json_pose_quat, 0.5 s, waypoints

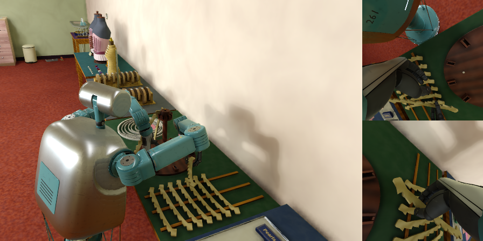R 555 -163 112, -35 -3 -94, 56 -81 -18, 20, tips 14 29 124, 21 63 125, 4 64 126. L 420 -64 191, 76 -17 -62, 65 18 74, 17, tips 15 -31 125, 22 -63 125, 4 -63 126. Base. Camera -361 -962 950, 65 62 -44, 71 -71 4
{"right": {"position": [0.555, -0.163, 0.112], "rotation": [0.041, -0.935, -0.308, 0.172], "gripper": 0.020, "thumb": [0.014, 0.029, 0.124], "index": [0.021, 0.063, 0.125], "middle": [0.004, 0.064, 0.126]}, "left": {"position": [0.420, -0.064, 0.191], "rotation": [0.379, 0.605, 0.667, 0.213], "gripper": 0.017, "thumb": [0.015, -0.031, 0.125], "index": [0.022, -0.063, 0.125], "middle": [0.004, -0.063, 0.126]}, "base": [0.000, 0.000, 0.000]}

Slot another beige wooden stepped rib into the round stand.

{"right": {"position": [0.538, -0.138, 0.122], "rotation": [0.049, -0.945, -0.247, 0.209], "gripper": 0.005, "thumb": [0.015, 0.044, 0.120], "index": [0.021, 0.054, 0.122], "middle": [0.004, 0.057, 0.123]}, "left": {"position": [0.417, -0.151, 0.171], "rotation": [0.442, 0.647, 0.553, 0.283], "middle": [0.004, -0.063, 0.125]}}
